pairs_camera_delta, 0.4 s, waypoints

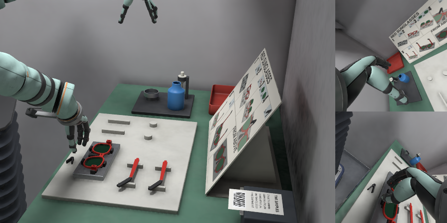R -234 88 1200, -2 91 41, 31 -39 87, 27, tips 13 19 105, 20 59 105, 5 59 105. L -89 -272 1358, -3 91 42, -98 6 -19, 81, tips 13 10 103, 18 -89 104, 3 -90 105. Base. Camera 1472, 3 -91 -41

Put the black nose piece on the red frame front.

R: position x=-23 y=+36 z=+27 rotation rx=-0.2 ry=-5.6 rz=-2.6 thumb thumb_x=+0 thumb_y=+0 thumb_z=+0 index index_x=+0 index_y=+0 index_z=+0 middle middle_x=+0 middle_y=+0 middle_z=+0 | L: position x=+0 y=+0 z=+0 | base forward=+0 left=+0 turn_left=+0.0
